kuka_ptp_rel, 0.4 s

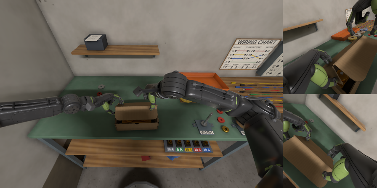R joints 72 35 -67 124 48 -91 69, 449 -56 204, 2 9 -100, 98 20 4, 52, tips 15 14 124, 24 80 125, 6 81 125, -10 41 66, -21 40 59. L joints 92 56 -115 110 78 -9 35, 485 108 129, 0 -50 -86, -84 47 -27, 52, tips 15 -14 124, 24 -81 125, 7 -80 125, -10 -40 66, -21 -39 60. Torso joints 471. Base. Camera 106 -3 594, 72 -3 -69, -5 -100 0

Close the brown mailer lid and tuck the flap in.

R: PTP_REL {A1 -0.49, A2 -12.18, A3 -6.24, A4 -6.45, A5 -6.83, A6 -5.94, A7 5.89}
L: PTP_REL {A1 -0.14, A2 0.00, A3 0.20, A4 0.04, A5 -0.37, A6 -0.14, A7 0.31}
L: GRIP(51.1)
L: SET_thumb({thumb_x 0.2, thumb_y 0.5, thumb_z 1.0})
L: SET_index({index_x -0.1, index_y 1.2, index_z 0.6})
L: SET_middle({middle_x -0.1, middle_y 0.0, middle_z 1.1})
